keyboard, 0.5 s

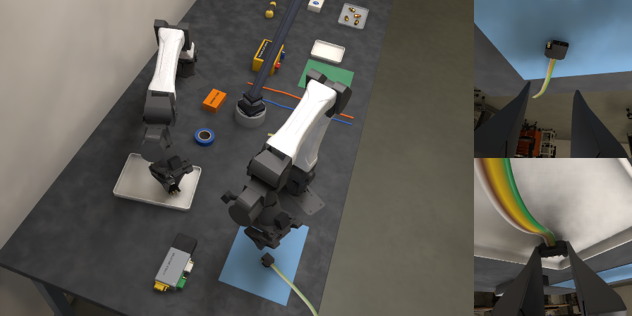R -95 1035 711, 32 87 -39, 77 1 64, 31. L 159 969 517, 34 88 -35, 73 -1 69, 50. Camera 1861, 7 78 62, 100 -9 0

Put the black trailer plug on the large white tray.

R> f8 s1 i1 q2 x5 L> a5 r21 w8
